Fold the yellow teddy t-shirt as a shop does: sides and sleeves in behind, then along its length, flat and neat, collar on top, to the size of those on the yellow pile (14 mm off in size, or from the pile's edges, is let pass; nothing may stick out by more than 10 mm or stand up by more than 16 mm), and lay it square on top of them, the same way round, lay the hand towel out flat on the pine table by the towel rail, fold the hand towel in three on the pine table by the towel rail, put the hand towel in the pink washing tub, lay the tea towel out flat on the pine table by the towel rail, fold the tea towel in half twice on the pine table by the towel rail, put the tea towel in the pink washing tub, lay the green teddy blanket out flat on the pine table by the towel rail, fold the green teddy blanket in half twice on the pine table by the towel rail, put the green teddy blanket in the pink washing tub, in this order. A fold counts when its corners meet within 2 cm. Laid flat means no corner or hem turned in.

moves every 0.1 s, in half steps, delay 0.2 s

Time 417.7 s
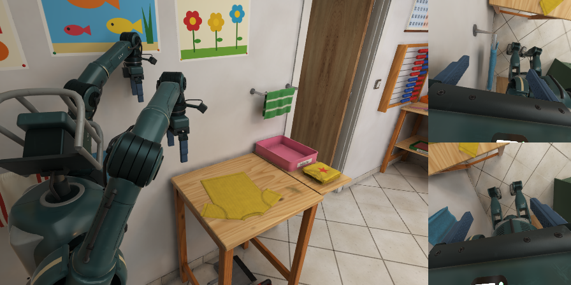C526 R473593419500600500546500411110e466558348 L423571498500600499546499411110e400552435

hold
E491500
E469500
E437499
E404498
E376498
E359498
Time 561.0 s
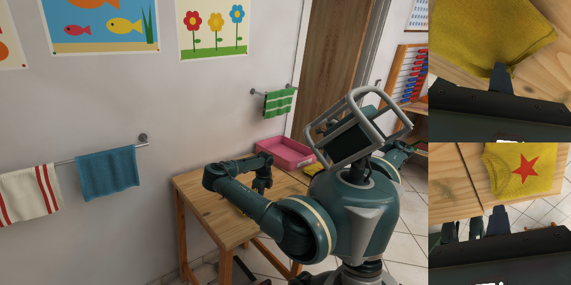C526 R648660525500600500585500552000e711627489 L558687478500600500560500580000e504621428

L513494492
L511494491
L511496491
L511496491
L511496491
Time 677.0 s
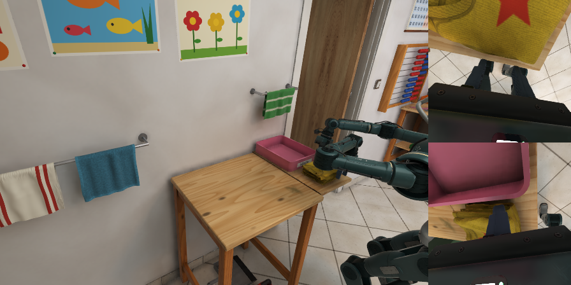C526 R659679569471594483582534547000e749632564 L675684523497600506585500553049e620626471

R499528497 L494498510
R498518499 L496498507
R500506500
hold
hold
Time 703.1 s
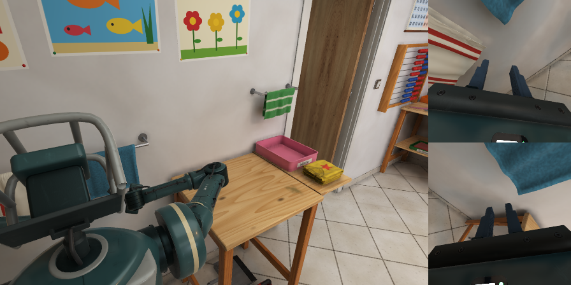C526 R415669461465553577511421560023e506629442 L365670431453553571565575486041e328619358

R500516519531490500500 L508514521517512529500
R501516517531488500500 L509514520517512529497
R501516517532488501500 L511514521515510528500
R501512514529490502500 L509510520515510526500
R501508510519494500500 L507508511509508515500
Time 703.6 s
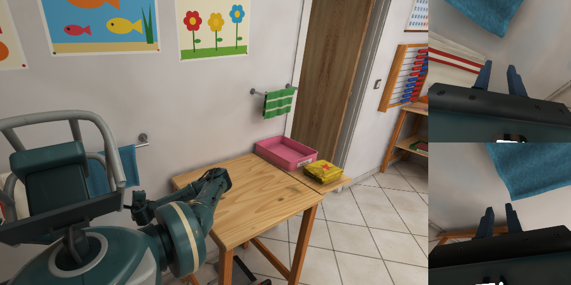C526 R416673466457530585505407535023e508634441 L368674437451529582541591493030e335622365

hold
hold
hold
R498504508513500506500 L498506511510498511500
R497510517526500511500 L498512522520496521497
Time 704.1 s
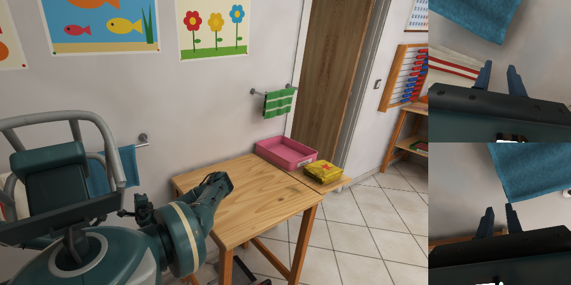C526 R416675468452517586504402521023e509637440 L369675440453517587530595498030e338624368

R496516521530500512500 L499518528522496525500e536552522
R496512518530500512500 L499514525523496524500e529562513
R495510516532498513500 L499516521525496525500e527562510
R497512517532498513500 L501516522525496525500e529566506
R496512518532500513500 L501514524523496524500e531566503
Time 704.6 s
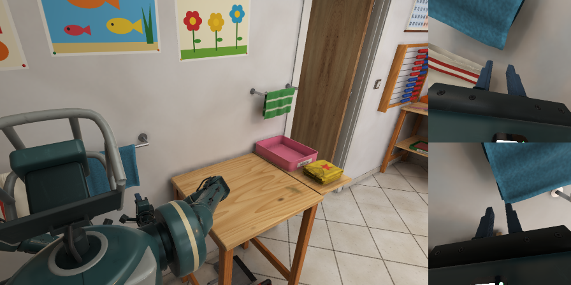C526 R415678472452495588512401501023e505643440 L369678445449495586513598514027e344634372

R497512517530500512500 L500514523523496524500e533564499
R498514515530500512500 L501516522523496524500e537564497
R498512515530500512500 L504516521522496525497e543564496
R496512514530498512500 L502516520524496526500e549564493
R496512514530498512500 L501516522523496524500e557564491
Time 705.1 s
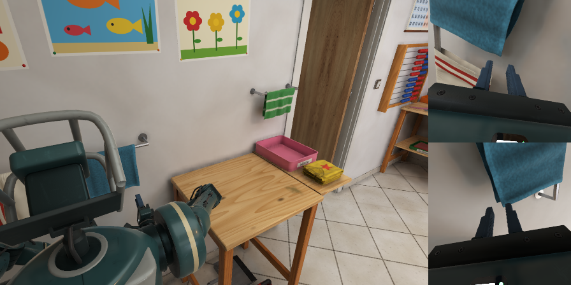C526 R414681477454464581523407472023e497652439 L369682451450465579490593535027e353652373

R496512514529500511500 L502514520521496520500e565560490
R497512512526500511500 L501514517519496519500e576556488
R498508508519500507500 L500510512514496516500e570544489
R500504504510500504500 L500504504506498509500
hold
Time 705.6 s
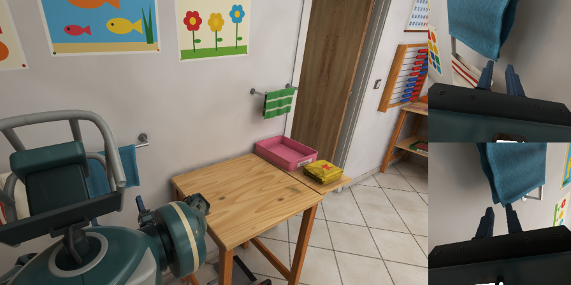C526 R413684481459439568533421448023e486662436 L369686457458439567469579553024e370668370

hold
R500468519498500499505 L494472506498500499504e462482505
R499438537 L488444509e433468506
R495446535e518472513 L484446511e449474504
R492474521500500500500 L490470513e480490502
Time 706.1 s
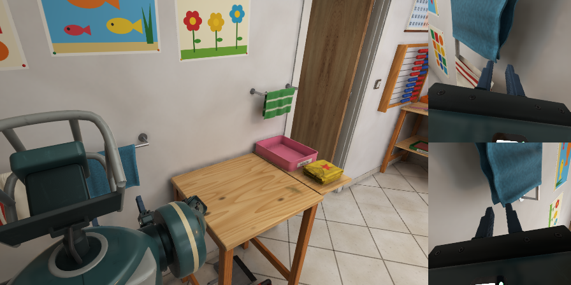C526 R413683483459436565534423445025e485662436 L369685458460436566466577554025e372670370

R492486516 L492484514
R491486515 L491486515
R490486513 L489486514
R492486514 L492486514
R491486515 L492486514
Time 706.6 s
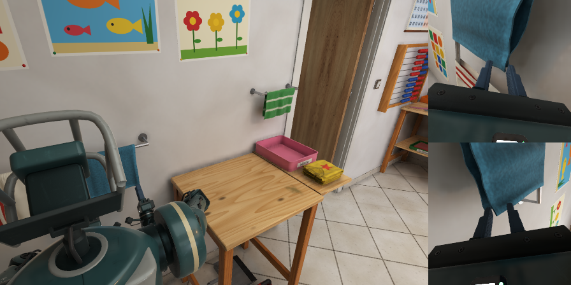C526 R411674489460436565534423445028e486657438 L366676461459436565466577554028e365666371

R492486514 L492486514
R495492509 L495492509
hold
hold
hold
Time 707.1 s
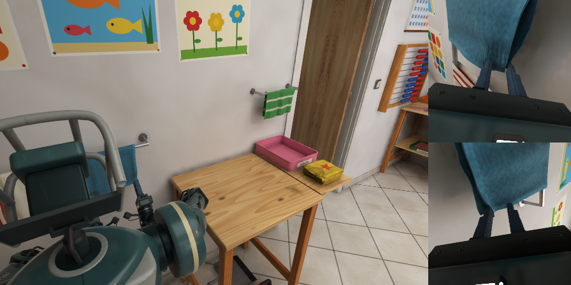C526 R409670493460436565534423445028e485656439 L364673465459436565466577554028e365664372

hold
hold
hold
hold
hold
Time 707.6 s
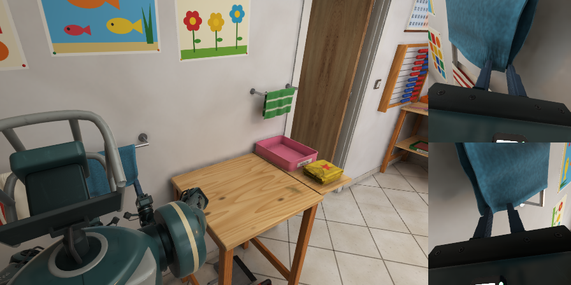C526 R409670493460436565534423445028e485656439 L364673465459436565466577554028e365664372

hold
hold
hold
R500506500500500500503 L500506500
R499514502500500500504 L501512498500500500503
R497518501 L503514499
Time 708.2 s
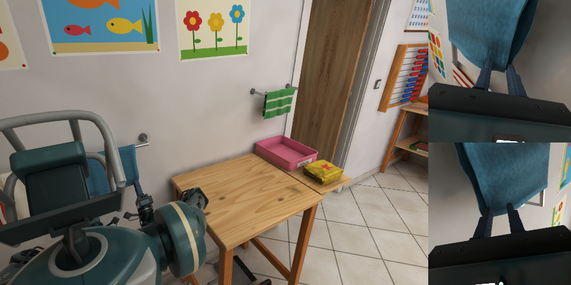C526 R409670493460436565534423445028e485656439 L364673465459436565466577554028e365664372

R497516501 L501514498
R499516502 L501514498
R499516502 L499514497
R500510500 L501508498
R500502500500500500503
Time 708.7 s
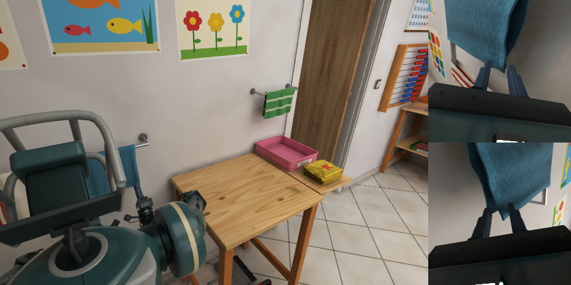C526 R409674493460436565534423445032e483659438 L364676464460436565466577554031e368666371

R500500500 L500500500
hold
hold
hold
hold
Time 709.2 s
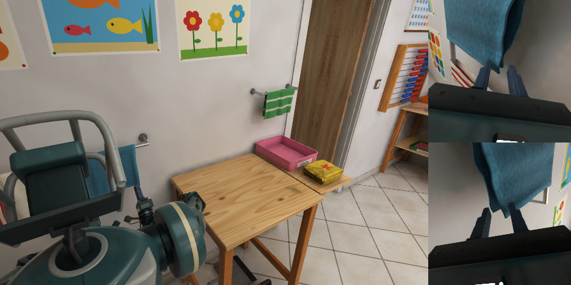C526 R409676493460436565534423445035e482660437 L364678464460436565466577554031e369667371

hold
hold
hold
hold
hold
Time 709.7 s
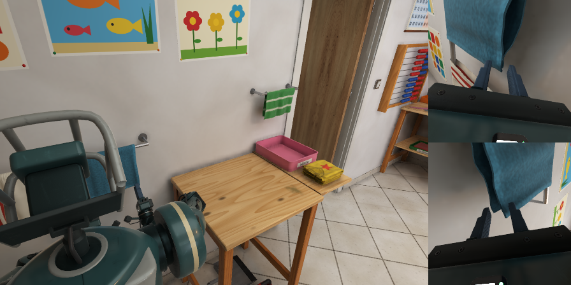C526 R409676493460436565534423445035e482660437 L364678464460436565466577554031e369667371

hold
hold
hold
hold
hold
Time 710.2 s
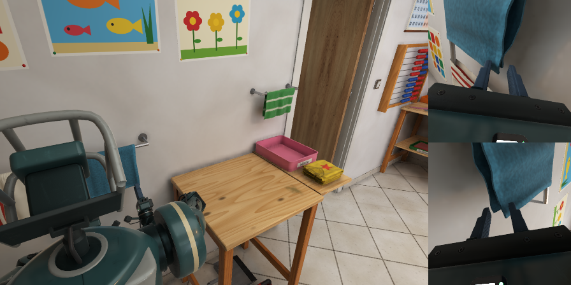C526 R409676493460436565534423445035e482660437 L364678464460436565466577554031e369667371

hold
hold
R500494500 L500496500
R501488498 L500492500
R501486498 L499490502
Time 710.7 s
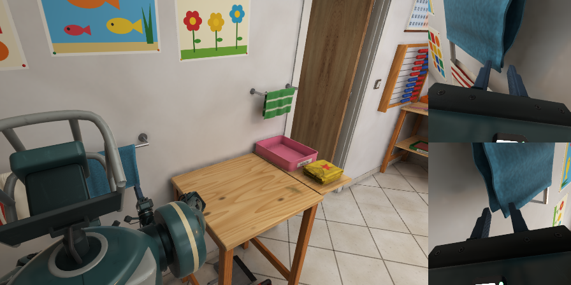C526 R409676493460436565534423445035e482660437 L364678464460436565466577554031e369667371

R501488498 L499492502
R501488498 L499492502
R501486498 L500492500
R501486498 L500492500
R501488498 L500492500
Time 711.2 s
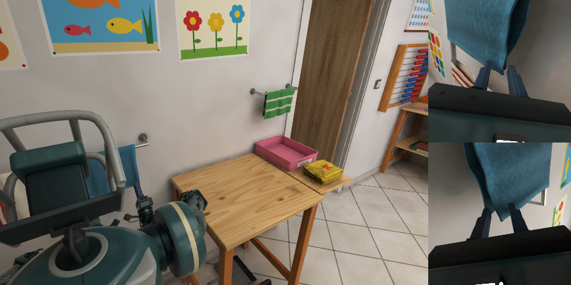C526 R409673493460436565534423445035e484658438 L364675464459436565466577554031e367666371

R502492501
hold
hold
hold
hold
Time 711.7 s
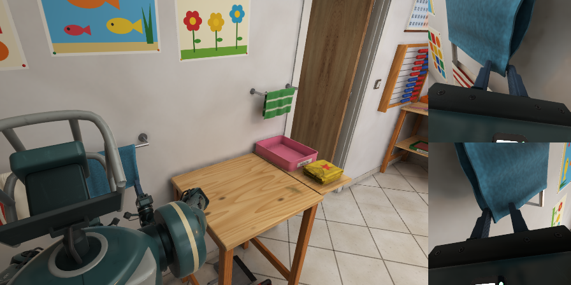C526 R409670492460436565534423445035e486656439 L364674464459436565466577554031e366665371

hold
hold
R499498502 L498496503
R498496503 L497494505
R497494505 L497492505
R497496505500500500488e493494503 L497494505500500500490
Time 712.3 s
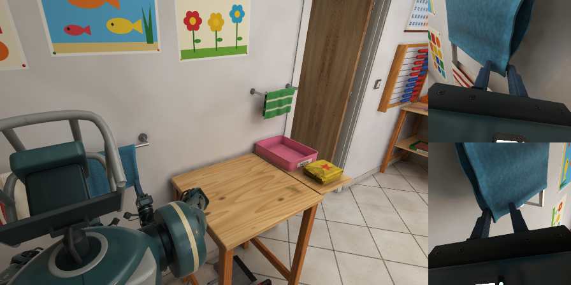C526 R409670493459436565534423445035e486656439 L364674464459436565466577554031e366665371

R498500503e492494502
R499502502500500500479 L498502503500500500490
R499502502 L498504503500500500489
R498504503500500500485 L498504503500500500479
R498504503
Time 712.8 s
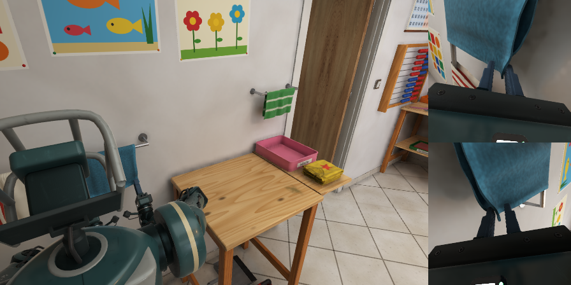C526 R409669494460436565534423445015e484655439 L363672466459436565466577554021e366664372

L499504502
R497502501
hold
hold
hold
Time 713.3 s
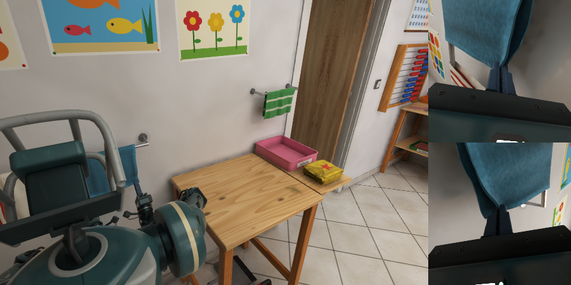C526 R408670494460436565534423445003e483656439 L363673466460436565466577554003e368665372

hold
hold
hold
R504498498 L501500498e486504501
R511496486 L509496485
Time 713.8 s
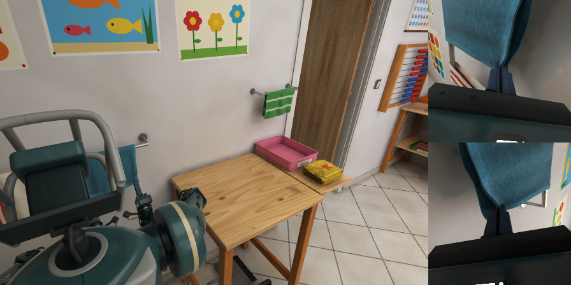C526 R408670494460436565534423445003e483656439 L363673466459436565466577554003e368665372

R518492471 L517490473
R522486464 L520486463
R522488464 L521488461
R522490464 L522490464
R521490466 L520490468
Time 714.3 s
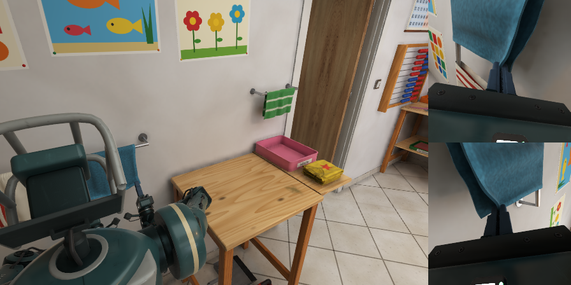C526 R411669489459436565534423446003e489655440 L366672461459436565466577554003e360664371

R513494480 L513494480
R504498493
R500500500 L500500500
hold
hold
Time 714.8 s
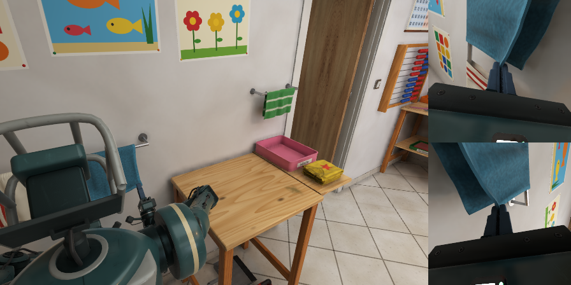C526 R415667482459436565534424445003e495653440 L370670454459436565466577554003e355663369

hold
hold
hold
hold
hold
hold
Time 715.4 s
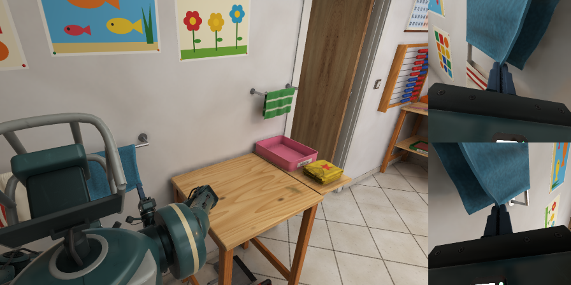C526 R415667482459435565534424445003e495653440 L370670455459436565466577554003e355663369

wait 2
R512478481493502496500 L513478482493500496500
R523456463486502492500e555456503 L523454463488500493500e448476485
R530444455485500491500e566448500 L528440451486500492500e444474480
R527448456485500491500e563456494 L528440451485500491500e454484479
R529448457485500491500e561460488 L528442454485500491500e464494478
R526446457483500490500 L526440457485500491500e475502480
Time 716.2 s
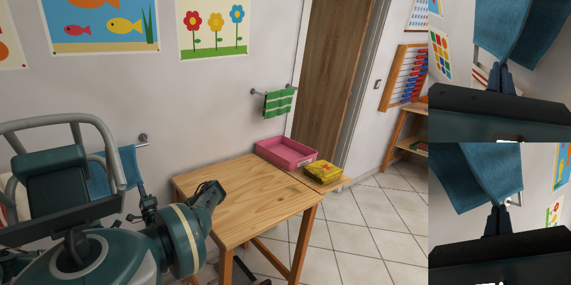C526 R419659476457443570530418451003e504646440 L374662448457443570470582548003e347659367

R518440474481500488500 L518436471483500490500e480502483
R509434489478500486500 L508432486480500487500
R503430495476500485500 L504432493478500486500
R503432495476500485500 L504430493476500485500
R504432493476500485500 L504430493476500485500
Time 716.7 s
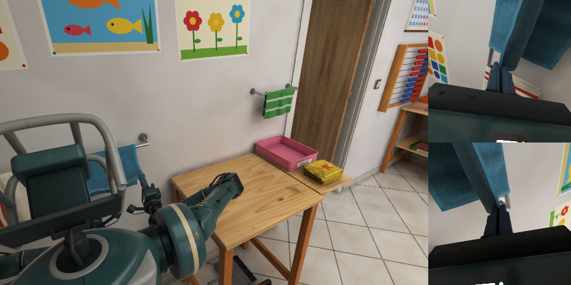C526 R425643468452461578520408466003e520635436 L379645439452461578479592533003e340657362

R503432495476500485500 L504430493476500485500e503462518
R502430501476500485500 L501428498477500484500e507456523
R499428506476500485500 L497424505477500484500
R498426508474500484500e504446490 L496424507476500485500
R496426510474502484500 L496422507476500485500
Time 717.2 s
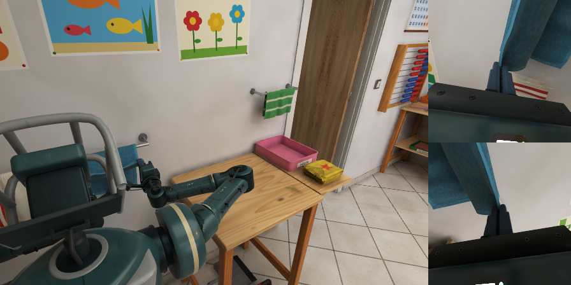C526 R426624466448485584507401487003e528624431 L380626438448486584493599512002e340648366

R498426508474500484500 L497422505476500485500
R496428510474500484500 L496424507476500485500e523434524
R495426509478500486500 L496424507480500487500e519426519
R493426507480500487500 L495424509481500488500
R494428510480500487500 L495424509481500488500
